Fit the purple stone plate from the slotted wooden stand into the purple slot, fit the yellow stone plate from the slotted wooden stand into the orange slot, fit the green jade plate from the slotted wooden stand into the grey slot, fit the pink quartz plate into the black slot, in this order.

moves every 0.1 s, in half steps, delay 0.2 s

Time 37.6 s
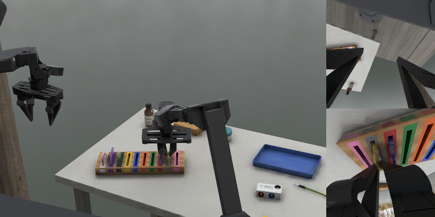C526 R495726624500590544401494510005 L402683605498600499407498538066

R489428511511498505500
R489404511
R486382512
R478366511
R465364508
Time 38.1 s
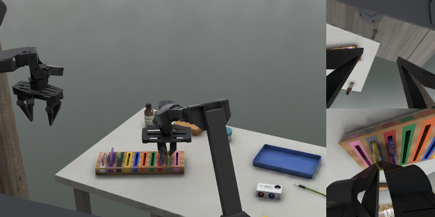C526 R495724623499590543401494510005 L402683605498600499407498538066

R435396506508498503500
R405436506506498501500
R390474507504498500500
R397510503
R427528503
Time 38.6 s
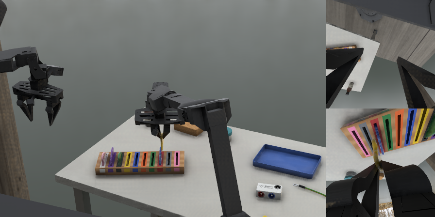C526 R488709624499589545401494511005 L402683605498600499407498538066

R461536503504500500500
R485532506
R495522505
R496510503
hold
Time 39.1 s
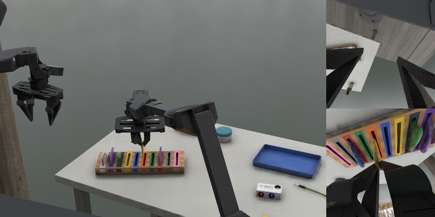C526 R475717624500590544401495510005 L402683605498600499407498538066

hold
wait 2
R497488506504498502500
R497492508
R499496506
R503498506502500502500
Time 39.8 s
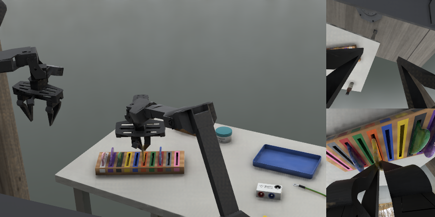C526 R475720624500590544401495510005 L402683605498600499407498538066

R505500507
R505504507
R505508507
R503512506
R501514504
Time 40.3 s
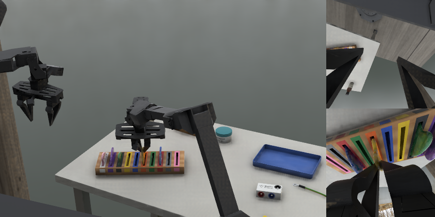C526 R475722624499590543401494510005 L402683605498600499407498538066

R501508506504502500500
hold
R499492506
R500490504
hold
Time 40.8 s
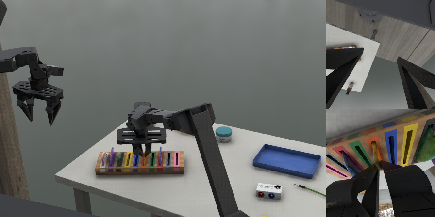C526 R476726624500590543401495510005 L402683605498600499407498538066

hold
R500490504504500502510
R500490504504500502509
hold
hold
hold
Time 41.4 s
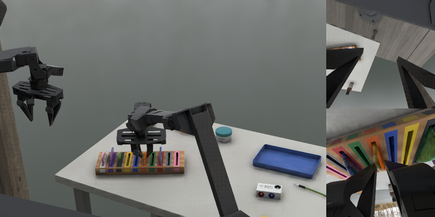C526 R476727624500590544401495510014 L402683605498600499407498538066

hold
R497446508506500503500
R491410509509498505500
R473386509
R448372510511498505500
R418398508507498505500
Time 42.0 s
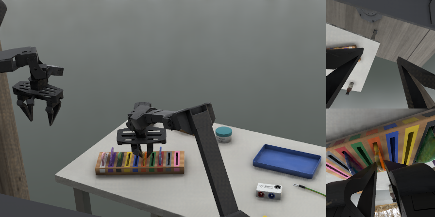C526 R476725624500591542401495510014 L402683605498600499407498538066

R395432503506498503500
R393474503502498502500
R407498501
R437506502
R467510504504500502500
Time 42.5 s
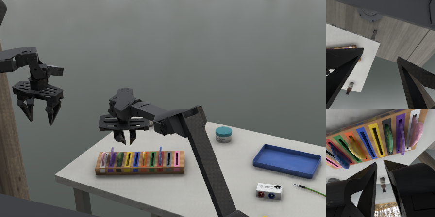C526 R461715624500590543401495510014 L402683605498600499407498538066

R485502506
hold
hold
hold
R494478513505500505500
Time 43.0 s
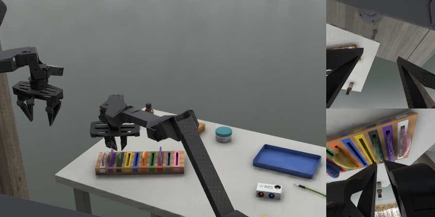C526 R456719624500591542401495510014 L402683605498600499407498538066

R494480519507502505500
R498492520
R500506514506502503500
R505516511
R507522507
R505516507
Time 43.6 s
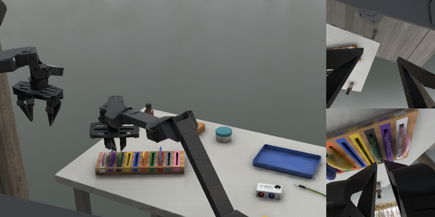C526 R455721625499590543401494510014 L402683605498600499407498538066

R505506509
hold
hold
hold
R505488507504502502486
